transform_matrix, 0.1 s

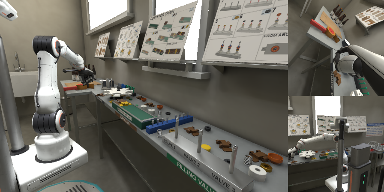R 518 460 84, 25 -6 -97, 62 77 12, 0, tips 47 111 134, 41 156 172, 8 57 91, -14 54 83, -31 53 77. Base. Camera -156 -805 364, 72 64 -25, 67 -74 1
matrix: -0.739 0.624 0.253 0.518 0.632 0.773 -0.059 0.460 -0.233 0.116 -0.966 0.084; gripper: 0.000; thumb: 0.047 0.111 0.134; index: 0.041 0.156 0.172; middle: 0.008 0.057 0.091; ring: -0.014 0.054 0.083; little: -0.031 0.053 0.077
base: 0.000 0.000 0.000

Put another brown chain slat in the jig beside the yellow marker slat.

matrix: -0.805 0.532 0.263 0.524 0.543 0.839 -0.038 0.458 -0.241 0.112 -0.964 0.068; thumb: 0.047 0.110 0.134; index: 0.041 0.155 0.173; middle: 0.008 0.057 0.090
